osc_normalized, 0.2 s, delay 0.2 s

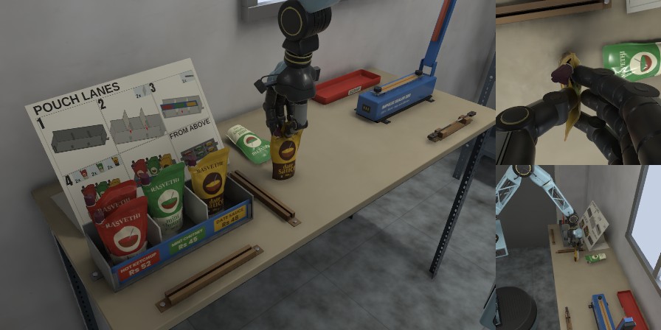R 688 -124 147, 14 -6 -99, 91 -40 15, 1, tips 0 -11 177, 30 1 176, 0 12 180, -30 2 176. Base. Camera 197 632 642, 52 -64 -56, -78 -63 0

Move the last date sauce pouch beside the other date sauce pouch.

[-0.003, 0.005, 0.042, 0.000, 0.000, 0.000, 1.00, 0.000, 0.000, 0.000, 0.000, 0.000, 0.000, 0.000, 0.000, 0.000, 0.000, 0.000, 0.000, 0.000, 0.000, 0.000]
